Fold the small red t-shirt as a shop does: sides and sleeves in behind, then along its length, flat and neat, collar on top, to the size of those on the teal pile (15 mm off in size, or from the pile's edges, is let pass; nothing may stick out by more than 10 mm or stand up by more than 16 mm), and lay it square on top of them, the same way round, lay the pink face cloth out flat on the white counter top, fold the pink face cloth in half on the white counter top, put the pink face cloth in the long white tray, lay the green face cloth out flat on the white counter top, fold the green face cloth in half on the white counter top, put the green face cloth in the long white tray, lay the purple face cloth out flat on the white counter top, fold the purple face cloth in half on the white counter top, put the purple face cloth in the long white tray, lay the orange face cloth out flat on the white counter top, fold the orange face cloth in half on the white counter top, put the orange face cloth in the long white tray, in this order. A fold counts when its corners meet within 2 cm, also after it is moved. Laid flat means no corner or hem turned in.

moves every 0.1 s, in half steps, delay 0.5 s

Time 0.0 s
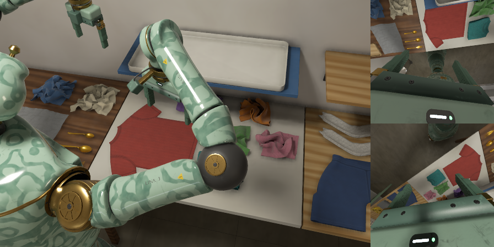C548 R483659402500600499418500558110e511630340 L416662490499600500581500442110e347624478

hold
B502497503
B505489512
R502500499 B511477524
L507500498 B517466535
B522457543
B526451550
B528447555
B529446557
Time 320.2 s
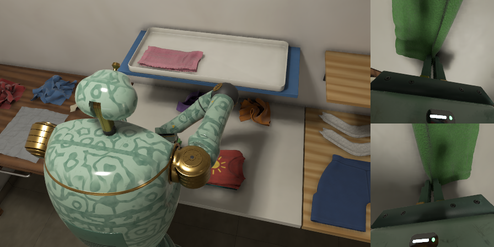C548 R473804473505597522524478594008e528702463 L423803489506598521475522406007e352765464

R506420502 L504416495498500499500
R506420500498500499500 L504418495
R506418500 L506418493
R505420497e512444468 L506416495
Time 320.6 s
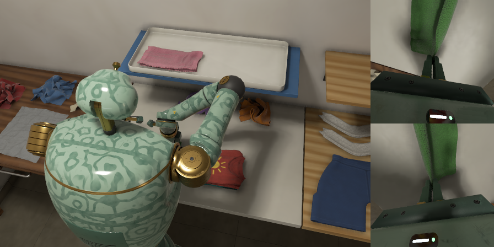C548 R474787475503599514524486596006e533690459 L424787491504599514475515404006e353753478

R507420498 L506416495
R506420500 L505418497
R506418500 L507418498
R506420500 L507418498
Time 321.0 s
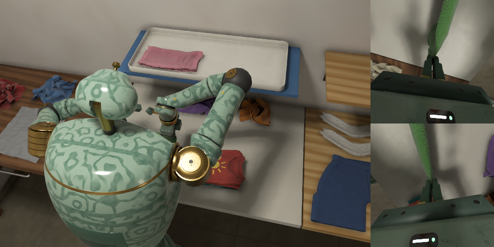C548 R476770476503599514524486596005e536678454 L425770490504599514475514404005e354736489

R507420498 L507418498501500498500e503408509
R505420497502500499500 L507418498502500499500e505406504
R505418497504500499500 L507418498502502499500e504418499
R507418498504500499500 L509418498502502499500e504422495
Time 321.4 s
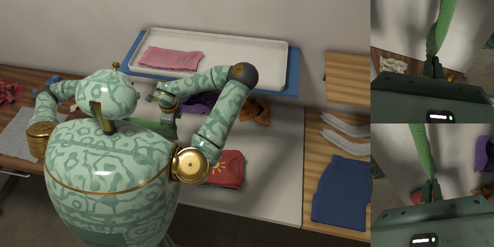C548 R477754476503599514524486596005e539668446 L426753489504599514475514404005e356718495

R509420498504500499500 L509418498504500499500e503420490
R509420498505500497500 L508418500504500499500
R509420498505502497500 L506420500507500498500
R508420500505502497500 L508422500507500498500
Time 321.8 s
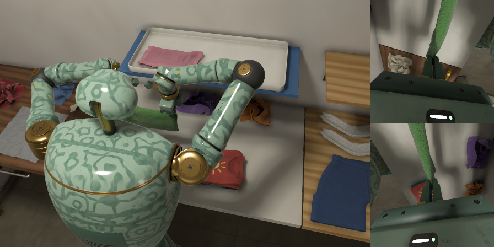C548 R478737476504599515524485596005e540660439 L427736489504599515476515404005e357699496

R509418505507500496500 L510418503509500498500e505430476
R512416510511500497500 L512414508511500497500e505426470
R514412515516500496500 L514410515516500496500e505424464
R515410519518500495500e495482474 L515410521518500495500
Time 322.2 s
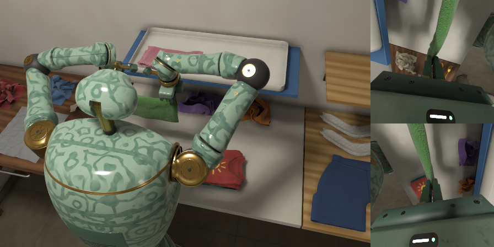C548 R480719476504598518524481595005e541654431 L429719490505598518475518405005e358684494

R517418526521500494500e498492487 L517418528521500494500
R519430533523500494500e501500496 L519428535523500494500
R520446539523500494500e501500498 L520446537523500494500
R521460542521500494500 L521460542521500494500
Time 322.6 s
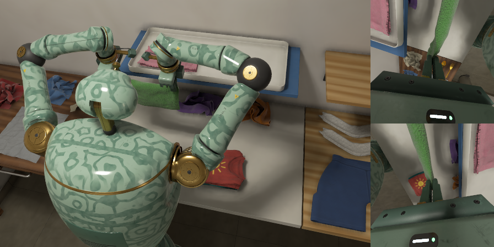C548 R482702478506597524524475594005e540648423 L431701491506597524476525406005e360669488

R524472551521500494500 L522472551521500494500
R527478562521500494500 L525478564523500494500
R528484573521500494500 L528484573523500494500
R530486580520500496500 L530486580521500494500
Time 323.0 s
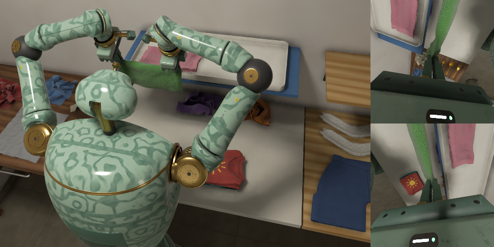C548 R486686484509592538523461589004e540647421 L435685498510592538477539411005e363662485

R529488584520500496500 L529490584518498495500
R529490584520500496500 L527494585518498495500e541548529
R528494581516500496500 L526498581516500496500
R524498572513500498500 L524502574513500498500
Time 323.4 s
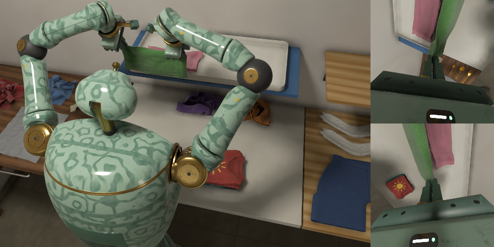C548 R491680496513585551521448583004e539648423 L440679509513585551479552418005e368665488

R513500546 L513500546
L504500516505500497500
R501498498
hold
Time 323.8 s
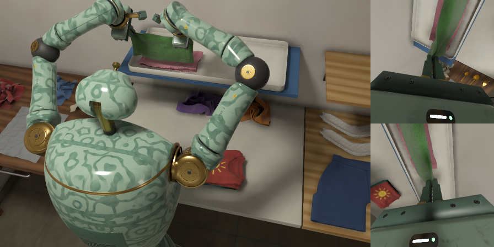C548 R498678513516578561519437575004e538651429 L446678526516578561481563424005e377674493

hold
R500500500
hold
hold
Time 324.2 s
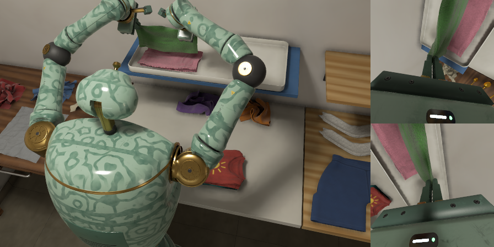C548 R500679521516575564519434573004e538652432 L449678535517575564481566427005e379677495

hold
hold
hold
hold
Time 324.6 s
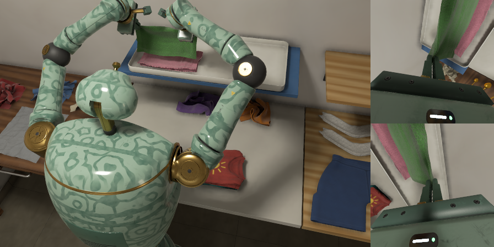C548 R500679521516575564519434573004e538652432 L449678535517575564481566427005e379677495

R499498498502500499500
hold
hold
hold
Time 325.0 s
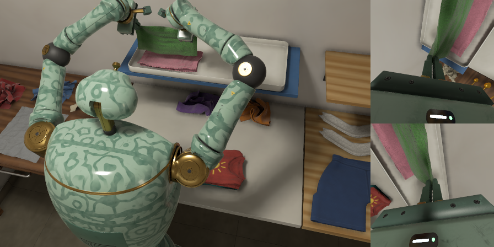C548 R500679521516575564519434573004e538652432 L449678535517575564481566427005e379677495

hold
hold
hold
hold
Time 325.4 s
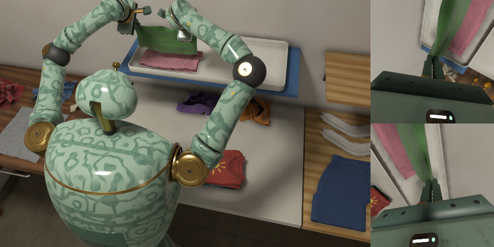C548 R500678521516574565518433572004e538652431 L449678534517575564481566427005e379677495

hold
hold
hold
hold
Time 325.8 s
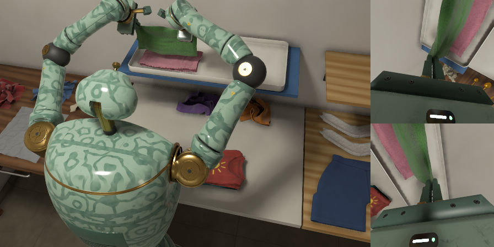C548 R500678521516574565518433572004e538652431 L449678535517575564481566427005e379677495

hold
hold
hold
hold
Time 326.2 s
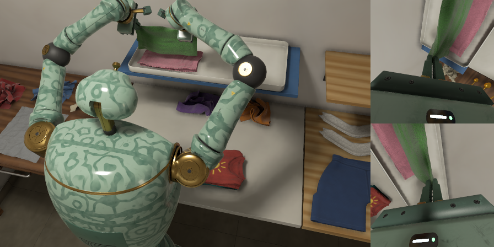C548 R500679521516574565518433572004e538652431 L449678535517575564481566427005e379677495

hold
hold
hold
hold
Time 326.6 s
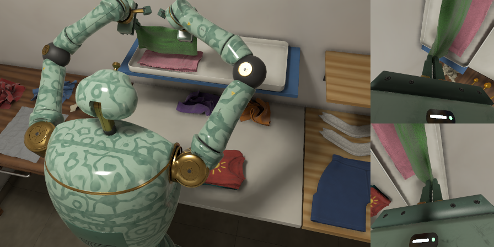C548 R500679521516574565518433572004e538652431 L449678535517575564481566427005e379677495

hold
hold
R510500530504502499500 L508500529504500499500
R517502561507502498500 L518504560509500498500
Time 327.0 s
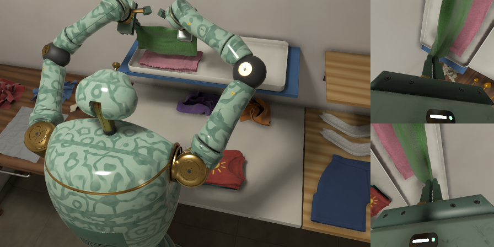C548 R500679521516574565518433572004e538652431 L449678535517575564481566427005e379677495

R523508578509500497500 L523508578511500497500
R523508578511500497500 L520510579511500497500
R522506573513500498500 L519508575513500498500
R520506573514500496500 L518508572516498496500
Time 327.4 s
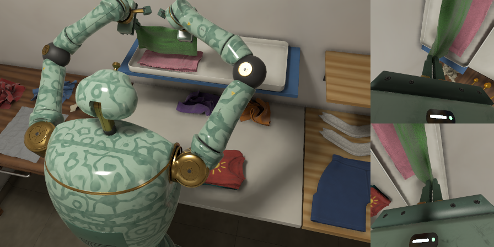C548 R500678521516574565518433572004e537652433 L449678535517575564481567428005e381678495

R521508577516500496500 L519510575516498496500
R521512577516500496500 L519514577514500496500
R519516575514500496500 L519516577514500496500
R519520570511500497500 L519520570511500497500
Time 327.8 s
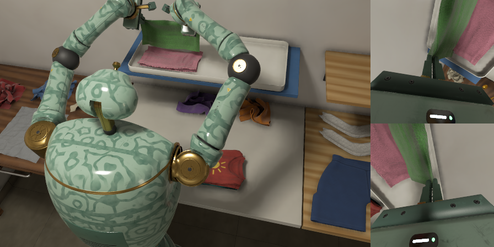C548 R505680537518570569518429568004e534657441 L453679551518571568482571432005e388685497

R517532563509500498500 L517534563509500497500
R515542555507500498500 L513542554509500498500
R509530534 L507530533
R503512511 L501512511
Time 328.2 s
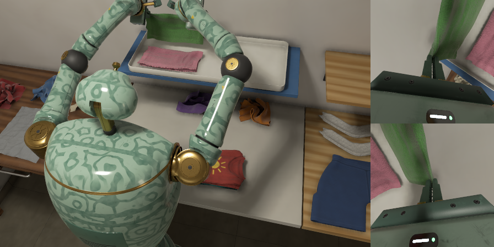C548 R509683553519563575516423561004e529663449 L458682566519564574484577438005e395688496

R499506496 L499506498
R498516491500500500500 L498514493498500499500
R500522492498500501500 L498520491
R497520489496500501500 L497520489496500501500
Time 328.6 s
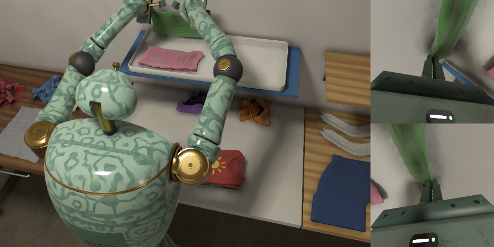C548 R512690566520560578515420558004e525671456 L461689579520560578485580442005e399690496

R494514477493500502500 L494516479495500503500
R493512469493500502500 L490510470493500502500
R491512466493500502500 L491512466493500502500
R491516468493500502500 L492516471493500502500
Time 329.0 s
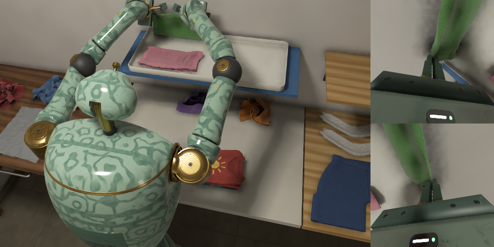C548 R512693566520559578515420558004e527671455 L461692579520560578485580442005e398692497

R492516472493500502500 L492518472493500502500
R493518473493500502500 L492516472491500502500
R493518473491500502500 L492516472491500502500
R493520473491500502500 L493518473493500502500
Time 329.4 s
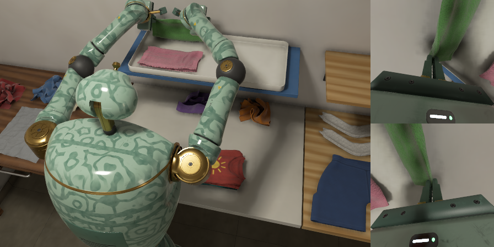C548 R511697561519563575516423561004e530670453 L459696574519563575484578439005e395695498

R493520475491500502500 L493520475493500502500
R493520475491500502500 L493520475491500503500
R495522475491500502500 L495522475491500503500
R495524475491500503500 L494522477491500502500
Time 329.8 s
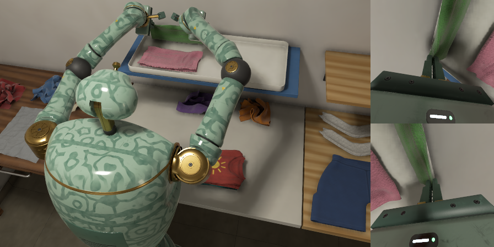C548 R509700555518567572517426565004e533669451 L458700569519567571483574435005e392698499

R494524477491500503500 L494524477491500502500
R494524479493500502500 L494524479491500502500
R495526482494500500500 L495526482493500502500
R497526482494500500500 L496524484495500503500
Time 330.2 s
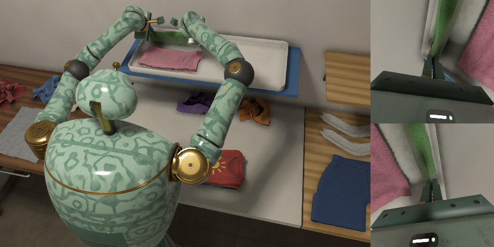C548 R508705550517571568517430569004e535669450 L457704563518571568482570431005e390701499

R497516489 L497516489
hold
hold
L500498500498500499500
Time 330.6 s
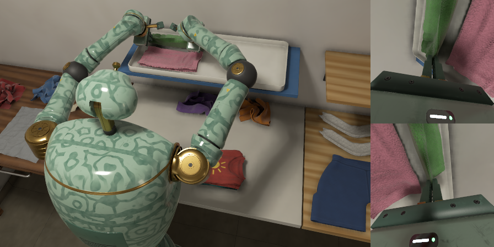C548 R507710546516575564519434573004e537670449 L456709559517575564481566427005e387703500

hold
hold
R499496502499500502510 L499496502500500500510
R501492504499500502516 L501494504500500500515
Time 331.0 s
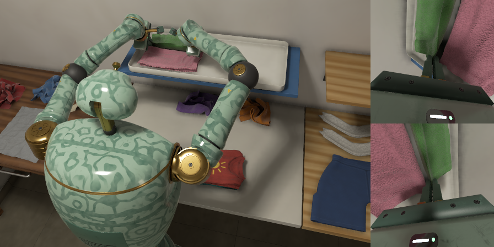C548 R506713544516576563519435574004e537670449 L455712557516576563481565426005e387704500

R501490504 L501490502
R500488500 L500488500
R498484491 L498482491
R494478484 L496478484
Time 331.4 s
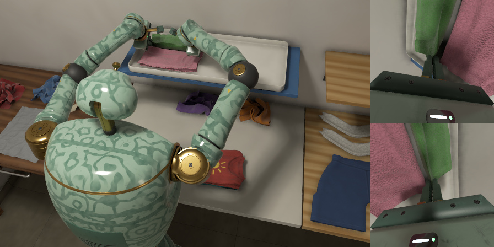C548 R506713544516576562519435574007e537671449 L455712558516577562481564426005e387704500

R493470475 L493470475
R495464469498500499505 L490466470498500499505
R499464462490500505500 L485464466488502498500
R507464456483500514505 L479464465478502498505
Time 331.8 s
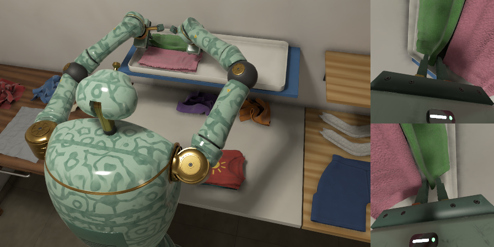C548 R507711545516577562519436574020e537670449 L455710558516577562481564426020e388703499

R511462449475498520500 L475462459470502495500
R510458445472498523500 L472460454466502494500
R508458444473498521500 L470460455466504494500
R508466452476498518500 L474466463470504495500
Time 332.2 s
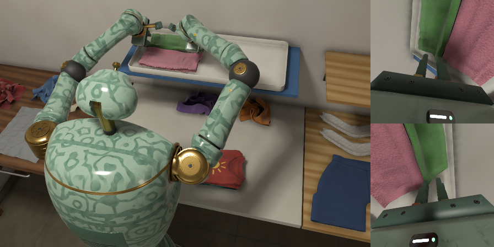C548 R506705540515577561519437575025e538666445 L454704553517577561481563425025e386698499

R504480472486498512500 L484480476482502497500
R503492490
hold
hold
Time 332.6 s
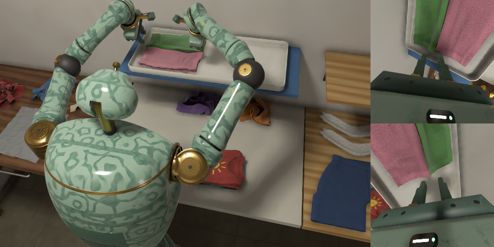C548 R508697530503588547526454585030e540662440 L448697545520588543482547413030e382689498

hold
hold
L492500464497500497500
L484500428493500494503
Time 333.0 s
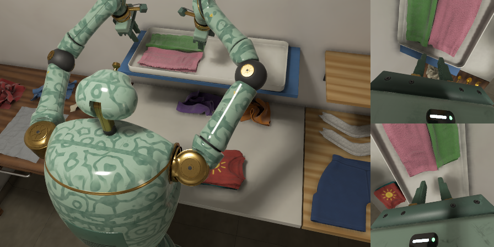C548 R509693525496592540529463588030e541662439 L446693541522592533482537409030e380686497

L478500408490502493500
R497498497 L478504406490502493503
L481508409488502490500
L484512414488502490500e452506494
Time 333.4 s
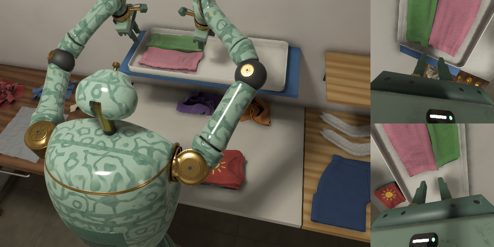C548 R509693525496592540529463588030e541661439 L445693539523592532482537409030e379686497

L487514419488502492500e462512493
L489518426488502492500
L493524433487498488500
L496534438488494484503
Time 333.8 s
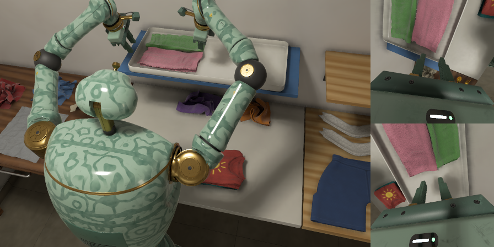C548 R509693525497592540528463588030e541661439 L441695520529592526483532407034e366684496

L500554444489490482500
L503572449489488482500
L504572457490490484500
L505562468493492488500e484562499
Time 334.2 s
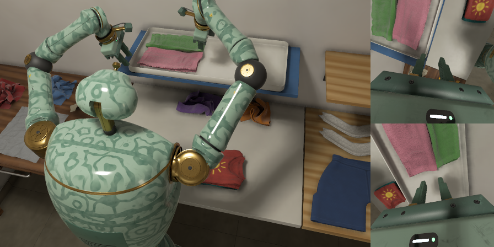C548 R509693525497592540529463588030e541662439 L439698505536592519485526404034e358687495

L505556476495492490500
L506556479494492492500
L508556481494492492500
L508556486495492490500
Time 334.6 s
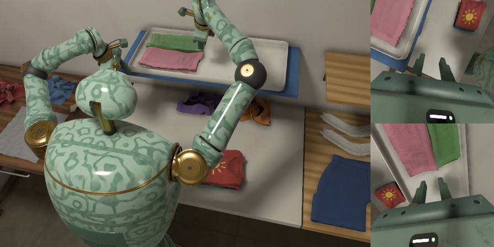C548 R509693525497592540529463588030e541662439 L439712494545588516496520402037e352699494

L508556488495494490500
L507560490493492489500
L512578495492490485500e487586475
L516592501493486483500e486604464
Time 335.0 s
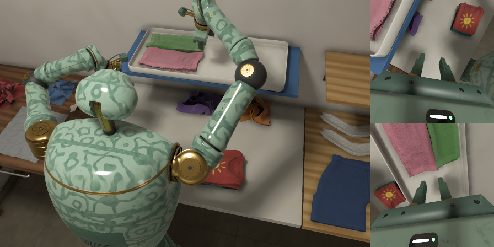C548 R509693525497592540529463588030e541661439 L441724490550585515503516401037e349709494

L516586503492488485500
L513568504493490488500
L511558505495492490500
L510558507497492491500
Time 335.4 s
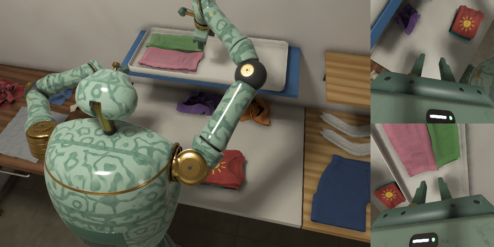C548 R509693525497592540529463588030e541661439 L443737488557581514510511401037e347723490

L514574515494490486500
L521592521493488483500
L524592526493486483500
L524578526492488485500
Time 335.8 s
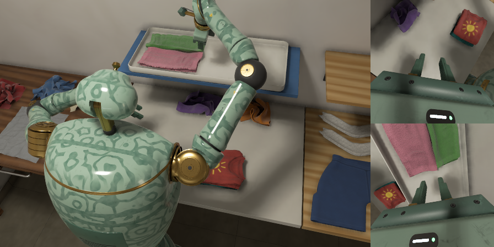C548 R509693525497592540529463588030e541661439 L446753489563576515518504402037e345739483

L514546517495492490500
hold
hold
L500498500
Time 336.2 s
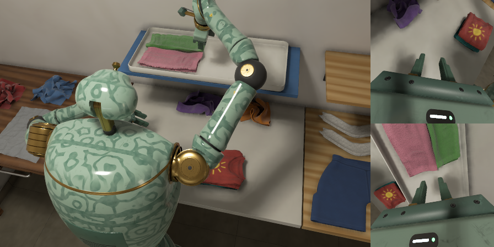C548 R509693525497592540529463588030e541661439 L450770493570570516526497403037e343753472

L503502505
L515524527
L528544552e536520505
L537552572
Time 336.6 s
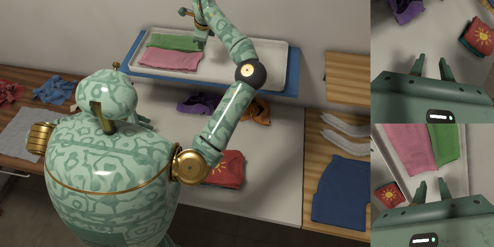C548 R509693525497592540529463588030e541661439 L452776495572567517529493405037e344756469

L538546582
L537534586498500499500
L536524584
L534516581494498500500
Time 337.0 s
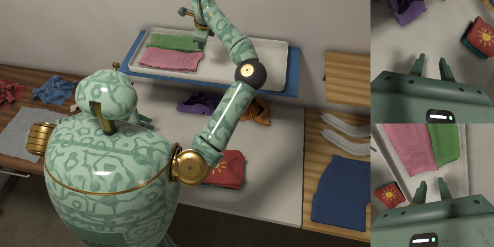C548 R509693525497592540528463588030e541661439 L455781500572567517529493405037e347758470

L531512578489498501500
L530508576489498501500
L530506574489498501500
L528502573489498501500
